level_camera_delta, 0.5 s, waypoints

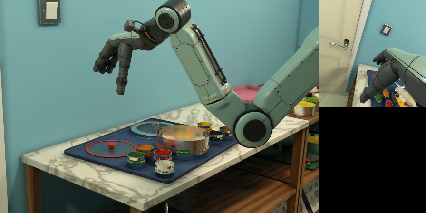R -127 245 1276, -37 93 7, -51 -26 82, 115, tips 19 -13 148, 27 125 149, 5 126 150, -16 126 145. Base. Camera 566, 1 24 97, 100 -3 0

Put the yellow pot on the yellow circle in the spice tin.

R501499500500500500500t500500500 B566496421
